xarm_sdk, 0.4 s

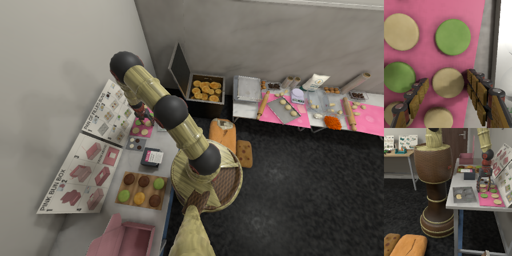R 595 -128 26, 0 0 -100, -84 -54 0, 68. Base. Camera 13 137 1027, 23 -37 -90, -85 -53 0
arm.set_servo_cartesian([595.2, -127.6, 26.2, 179.9, 0.0, -57.4])
arm.set_gripper_position(439)
base.move(0.0, 0.0, 0.0)

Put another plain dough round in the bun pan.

arm.set_servo_cartesian([594.6, -126.7, 26.7, 179.9, 0.0, -57.4])
arm.set_gripper_position(220)
base.move(0.1, 0.0, 0.0)
